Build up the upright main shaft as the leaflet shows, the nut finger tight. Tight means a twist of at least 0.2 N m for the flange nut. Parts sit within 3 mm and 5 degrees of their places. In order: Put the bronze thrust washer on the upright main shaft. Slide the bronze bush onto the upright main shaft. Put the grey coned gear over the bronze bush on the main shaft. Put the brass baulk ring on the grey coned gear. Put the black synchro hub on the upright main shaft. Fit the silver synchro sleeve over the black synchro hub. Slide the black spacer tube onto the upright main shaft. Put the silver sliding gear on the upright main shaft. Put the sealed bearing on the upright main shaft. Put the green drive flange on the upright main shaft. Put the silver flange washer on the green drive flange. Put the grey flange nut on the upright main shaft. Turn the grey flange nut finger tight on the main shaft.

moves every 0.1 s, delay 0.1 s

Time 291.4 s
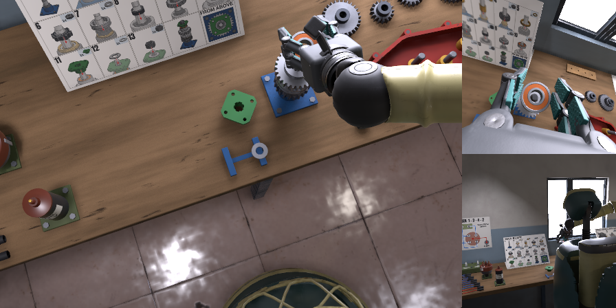C579 R530700339477571567594500533055e655619280

R499499499
R498499499
R498499499
R499499499
hold
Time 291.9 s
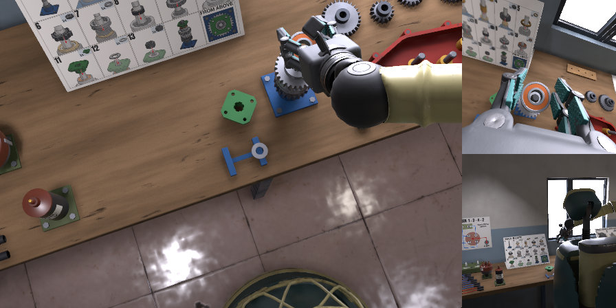C579 R530699339477571567594500533055e655618280

hold
R500505501
R501511503
R501517502
R501519501
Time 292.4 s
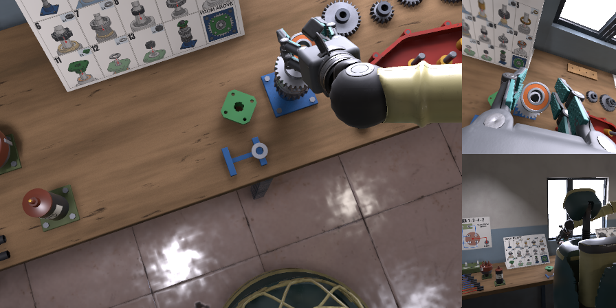C579 R530703340477570567594500533055e655619281

R500515500e497507508
R499512499
R500514499
R500518499
